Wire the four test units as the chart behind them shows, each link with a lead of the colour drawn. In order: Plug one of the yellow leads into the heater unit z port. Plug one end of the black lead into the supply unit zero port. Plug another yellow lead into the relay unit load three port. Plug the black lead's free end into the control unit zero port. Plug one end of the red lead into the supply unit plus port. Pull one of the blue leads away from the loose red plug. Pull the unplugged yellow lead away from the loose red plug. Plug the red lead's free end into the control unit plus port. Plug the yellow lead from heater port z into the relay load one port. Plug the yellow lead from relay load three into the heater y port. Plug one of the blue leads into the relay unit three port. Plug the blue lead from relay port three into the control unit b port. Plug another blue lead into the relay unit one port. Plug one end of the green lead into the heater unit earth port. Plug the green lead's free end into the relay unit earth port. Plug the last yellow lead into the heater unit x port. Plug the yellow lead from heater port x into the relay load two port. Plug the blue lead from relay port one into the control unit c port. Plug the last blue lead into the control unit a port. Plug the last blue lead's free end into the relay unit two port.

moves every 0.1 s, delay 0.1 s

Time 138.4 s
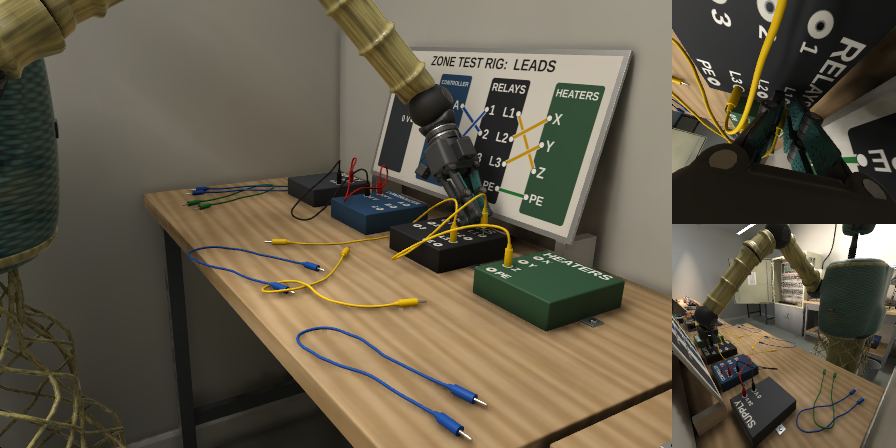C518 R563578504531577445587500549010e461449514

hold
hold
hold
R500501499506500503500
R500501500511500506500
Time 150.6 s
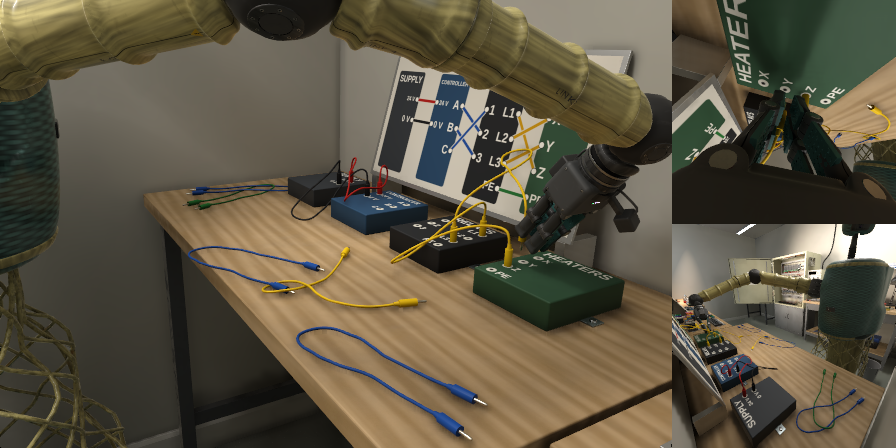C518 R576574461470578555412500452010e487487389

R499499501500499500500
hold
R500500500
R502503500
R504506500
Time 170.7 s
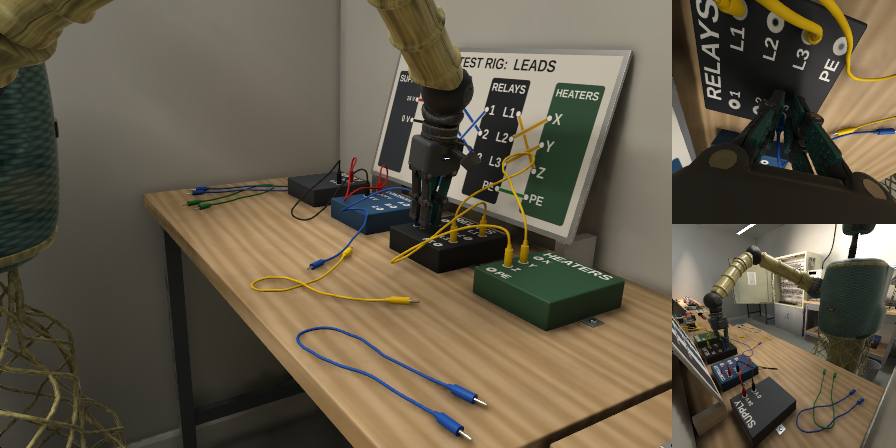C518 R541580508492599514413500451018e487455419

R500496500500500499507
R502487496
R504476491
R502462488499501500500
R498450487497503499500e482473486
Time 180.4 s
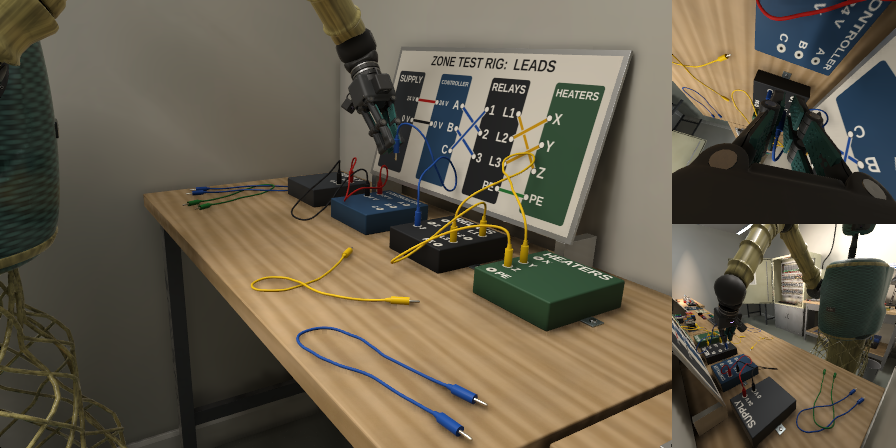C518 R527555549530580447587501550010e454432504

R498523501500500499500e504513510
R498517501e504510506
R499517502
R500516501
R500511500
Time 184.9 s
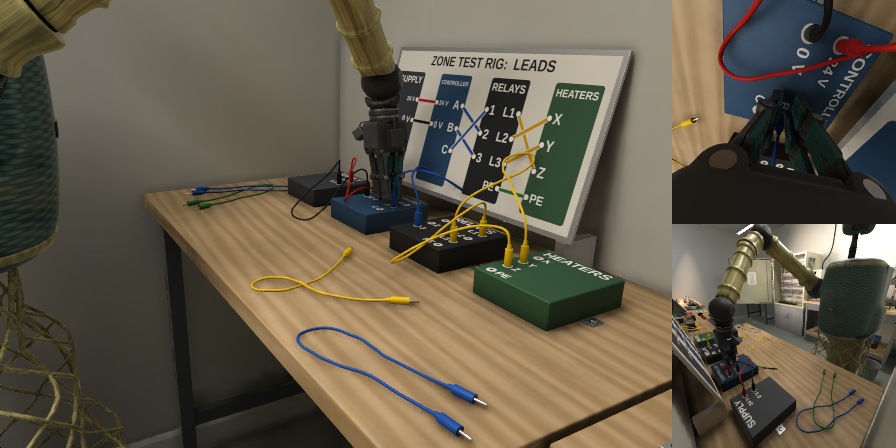C518 R527580551508599486587500549021e477444480

R499497501501500500509
R496488505
R493478510e494490498
R487464515500499501500e490483496
R480453518501497501500e486476493
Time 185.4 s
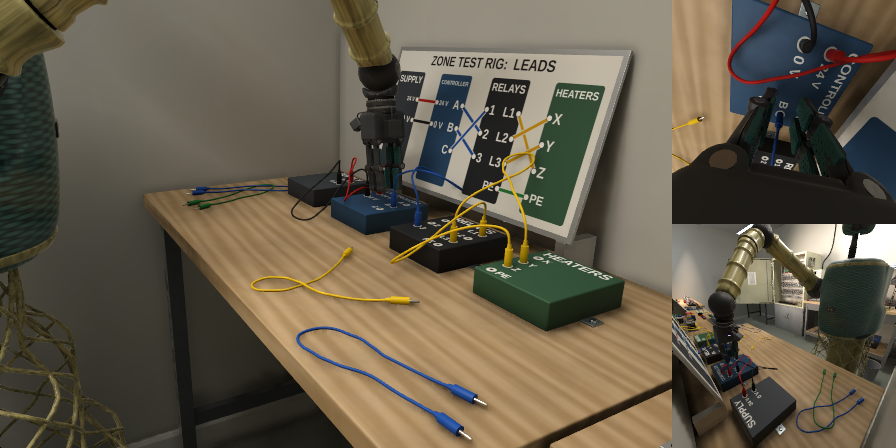C518 R525574554508599487587500549028e475442479

R473449518503494502500e484473488
R466452518504491503500e486475484
R458465522505485504500e491483485
R451479526505478505500e496491489
R447494528505474506500e502501495
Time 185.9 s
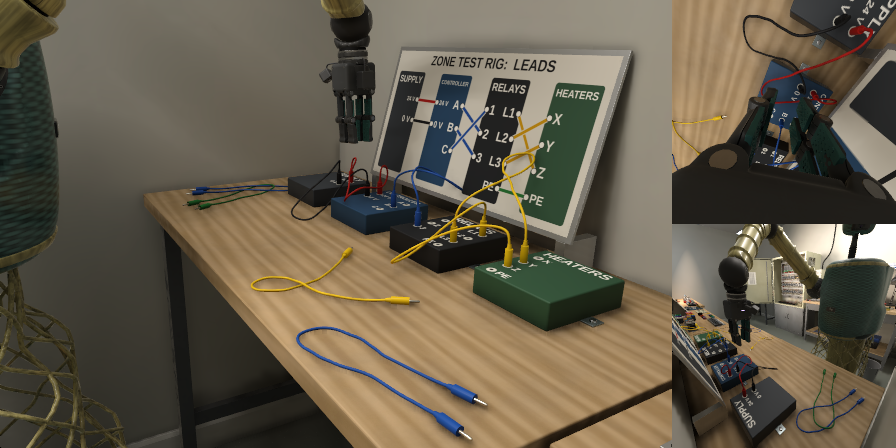C518 R507551565505600495576500565028e468429473

R446501529505473507500e507508499
R446506528505473508500e511514502
R446507528505473509500e514519505
R445507528504473511500e516524509
R445507528503474512500e516529513
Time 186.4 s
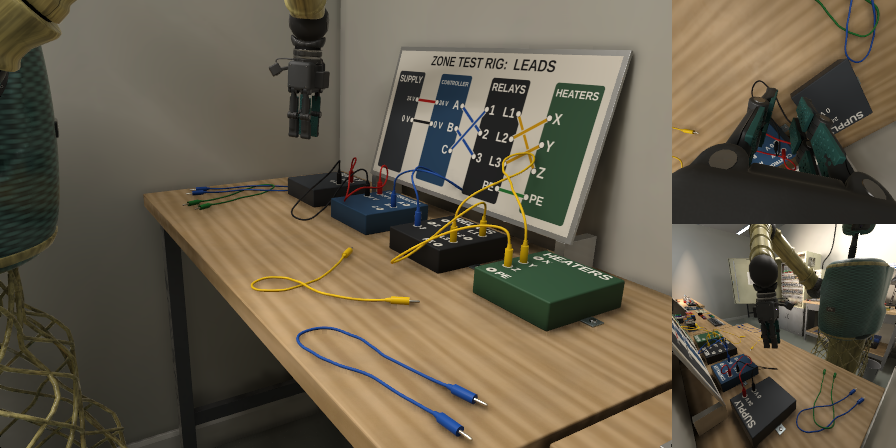C518 R478551580492600503536500593028e471433474

R444507528503475514500e516533518
R443507529502476516500e516538523
R443507529501480518500e515543528
R443507529500484521500e513547532
R443507529499488524500e511552534
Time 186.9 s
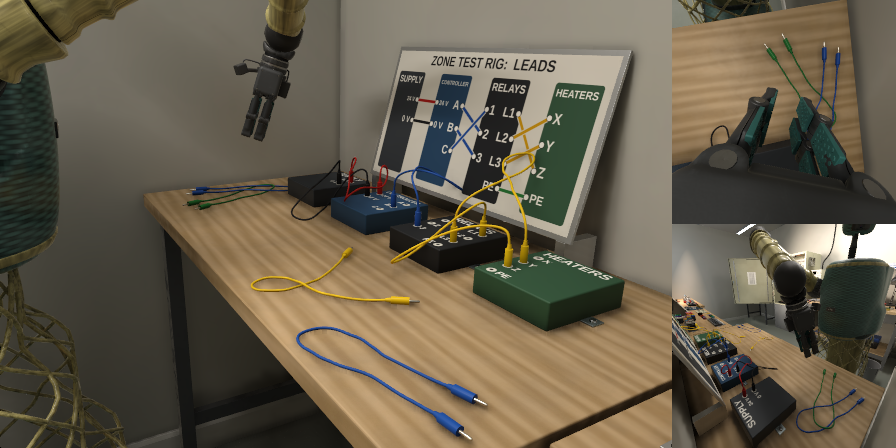C518 R448554595465594497494501600028e478450485

R443508529497491525516e509558536
R444515527496494526500
R448524525496495525500
R461540518497496520500e500565531
R474551511498497513500e499561524
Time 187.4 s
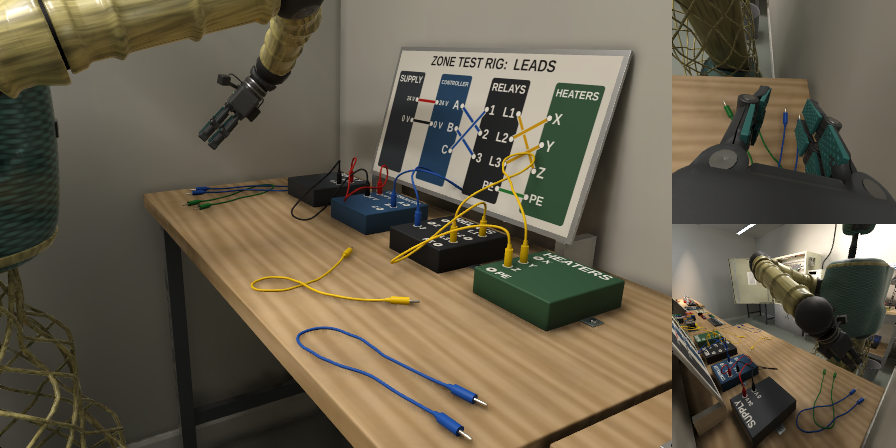C518 R419562610430569485479500598044e481479504

R486551505499498507500e498547516
R493543501500498504500e497534512
R496530500e498522507
R498520500500499500500e498514505
R500510499
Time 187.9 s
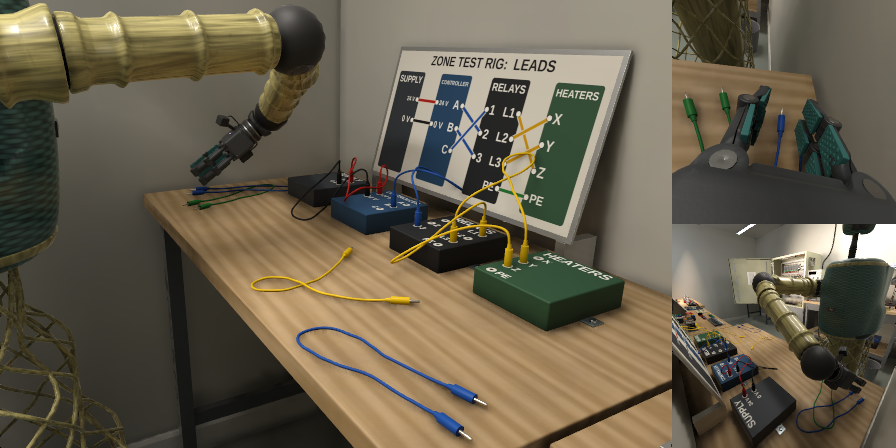C518 R414584612423561481475500597044e480502513

R500503500500500500500
hold
hold
R499502502500494500500
R498505504500488500476
R496508504500490499500
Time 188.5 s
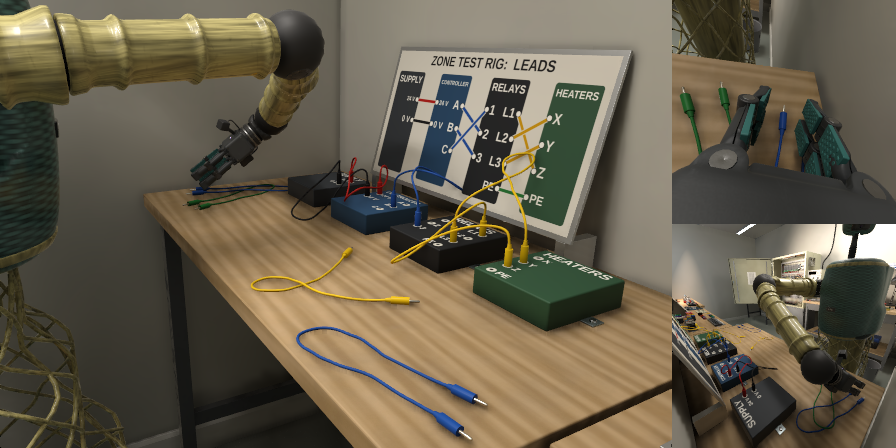C518 R414586612424561478472500596044e479504515

R496508502
R497507499
R497507499
R496507500
R497505500
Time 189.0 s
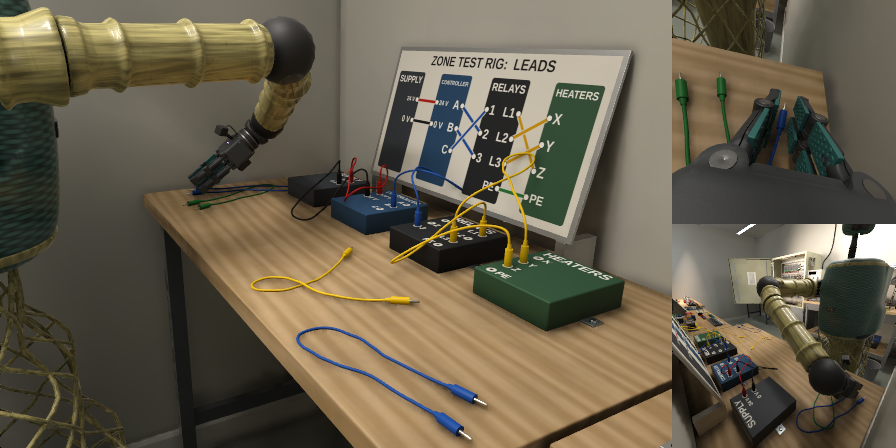C518 R412590613427562471463500593020e475507520

hold
hold
R499502500
R499502500499500500497
hold
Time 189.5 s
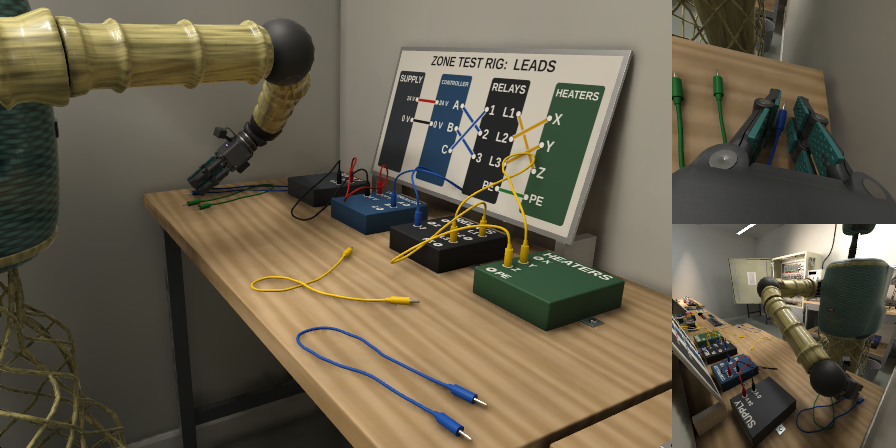C518 R411591613427562471463500593020e475507521

R499502500500500500500
hold
hold
R499502499500500500491
R499502499500500500491
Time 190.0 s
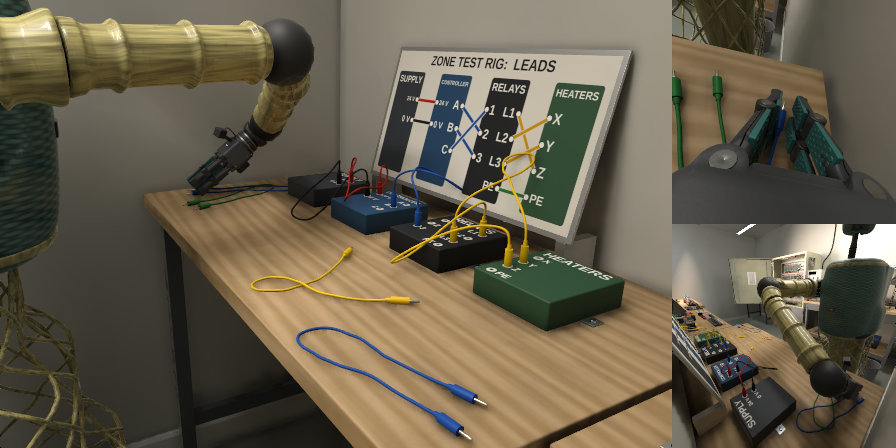C518 R411591613427562471464500593011e475507521

R500502499500500500494
R500502500499500500494e502504498
R500502500499500500495
hold
hold
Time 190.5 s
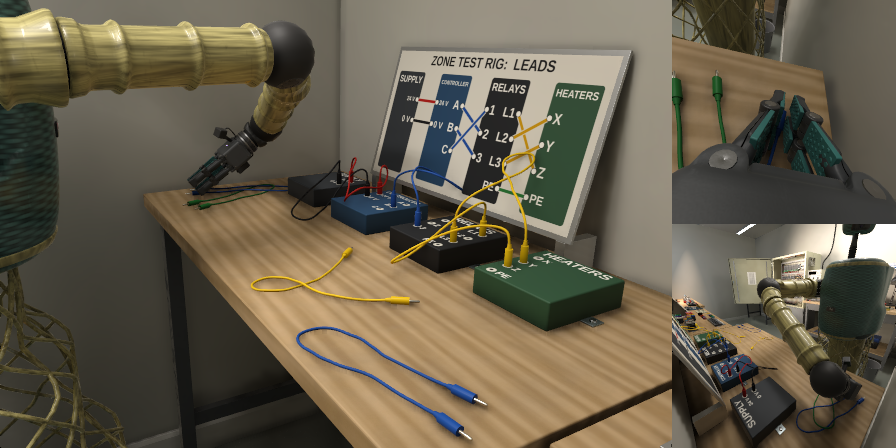C518 R411591613426561471463500593010e475508521

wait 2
R499489500500500499500
R499475500501499498500
R498458500502496497500e499470499
R498447499502494496500e497462498
R503441495503494493500e497451494
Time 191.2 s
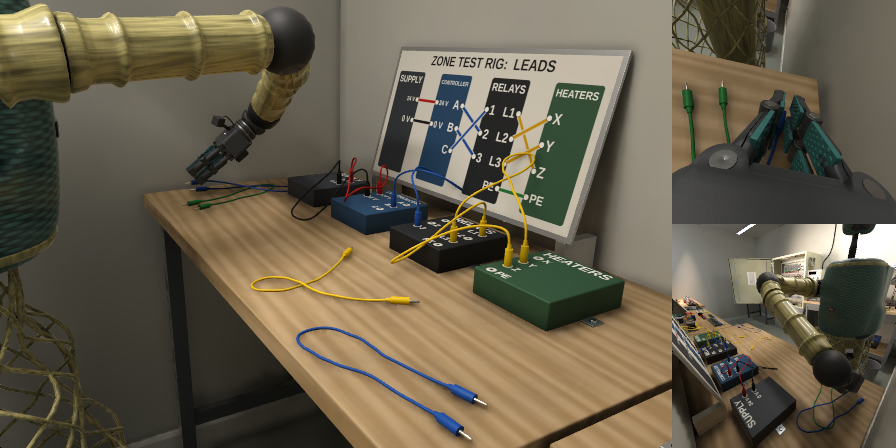C518 R411581613429564470461500592010e475500520

R508442488504494490500e499445486
R517450475506496487500e506443470
R525460464508497485500e509441458
R527466456508498484500e508440449
R525468452508498483500e505442445
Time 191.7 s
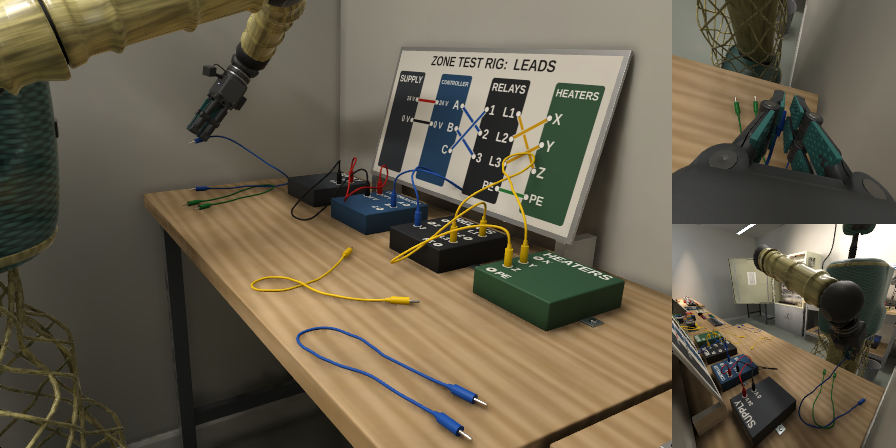C518 R418554603446580472454500589010e477471507

R521468450509498483500e501444442
R520469450509498483500e496446440
R520469449509498483500e492450438
R520471449509498484500e489454436
R521477448509497484500e488461434
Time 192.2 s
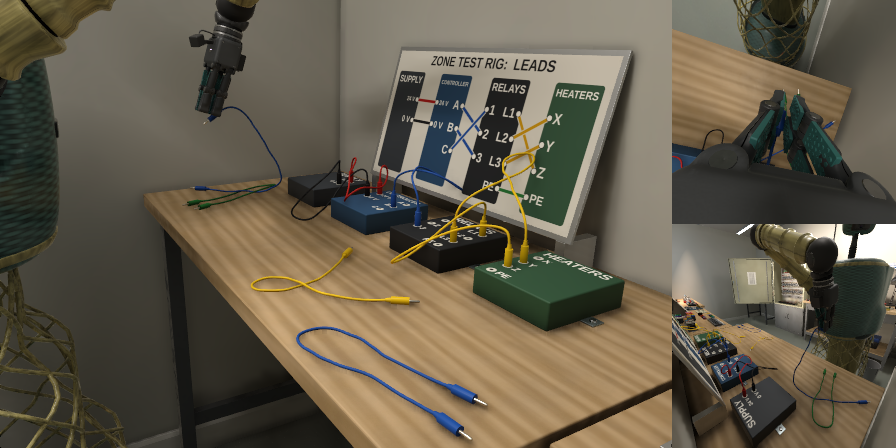C518 R429536576475596486451499587010e476441475

R524485446508496484500e490471433
R528495445507492487500e496486433
R531503446506487490500e502500432
R532507446506485491500e504511429
R532507446506484492500e504518425
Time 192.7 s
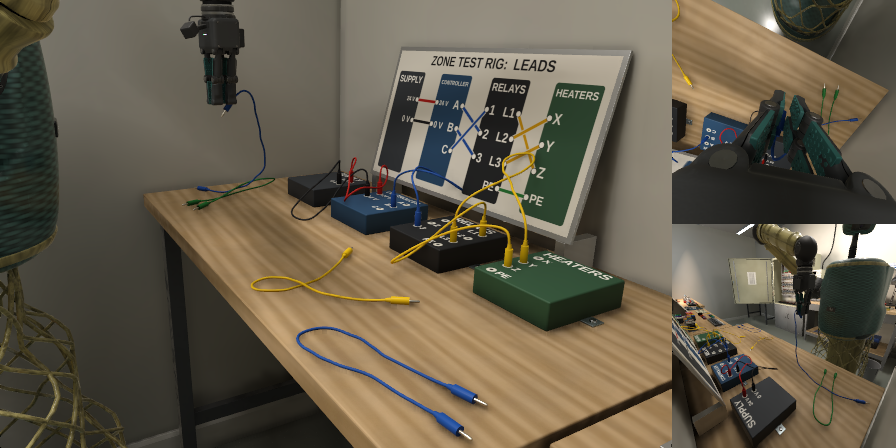C518 R443530547501600501439499580010e473429438

R531506446506483493500e497518423
R532507447506483493500e481504425
R536509451507482493500e468494429
R540509457508482494500e467497435
R548512469509482495500e483518443
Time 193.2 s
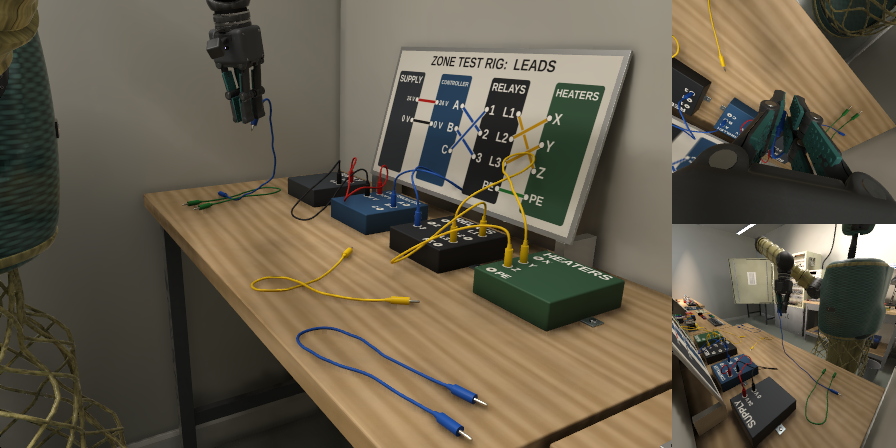C518 R461534519511598517417500556010e466435397

R556515481509482495500e501539454
R561517490508482496500e510547466
R562516496507482497500e513544477
R561514499506481498500e514540487
R561512502506481498500e516536495
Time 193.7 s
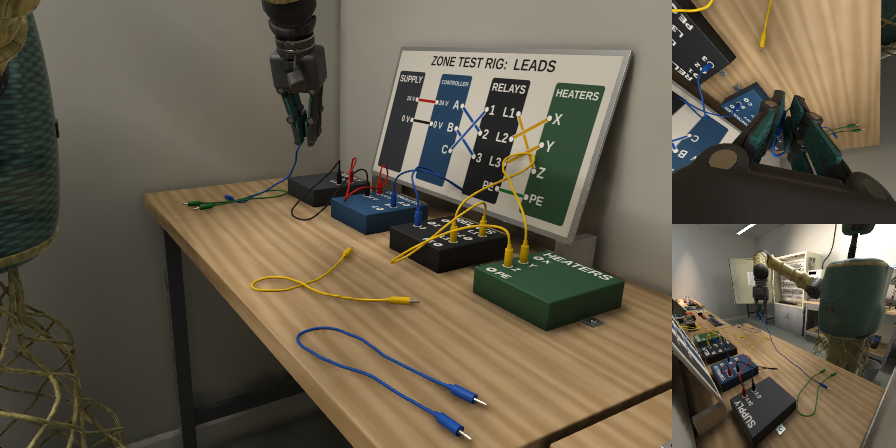C518 R490542508509593536403499525010e466453374

R562509506507481499500e518532503
R562505510507481500500e521528512
R561502513507481500500e523526519
R561500516507481500500e525523527
R561501517507482500500e526522533
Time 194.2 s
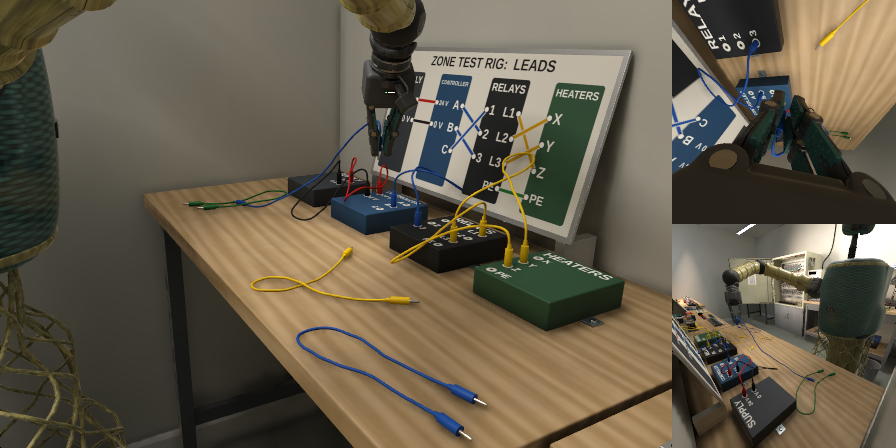C518 R523546511494588547401499489010e476469377

R559505516507482501500e528526539
R553518513507483502500e526531538
R544531509507485502500e523535535
R527539503506490502500
R511538499504494501500
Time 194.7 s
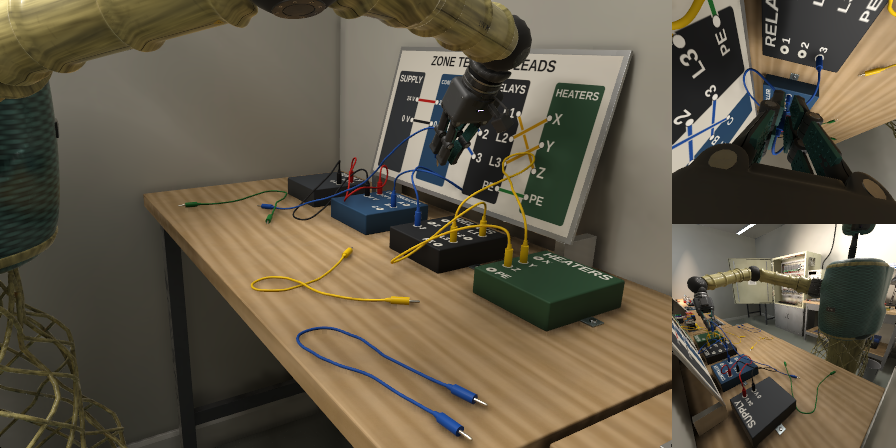C518 R552553517475582552410500457010e490484397

R502529498503497501500
R500519499
R500516501
R500516501
R499514501
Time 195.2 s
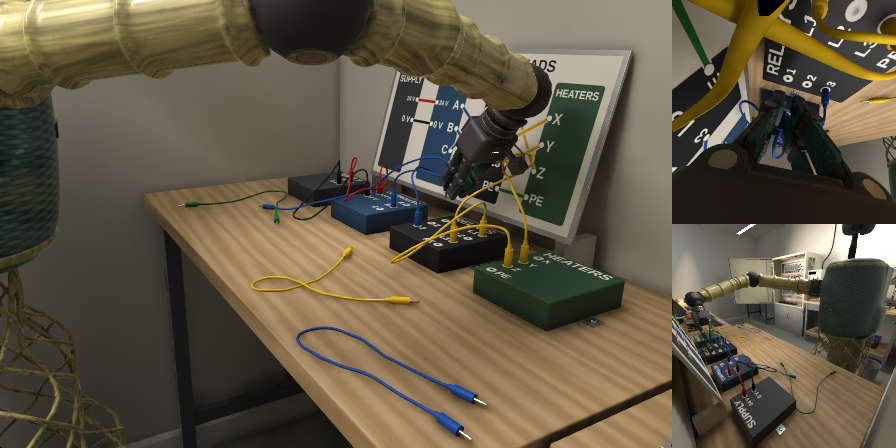C518 R556568516470579554412500452010e493493400

R499510500
R500505500
R500503500
R499501501
hold
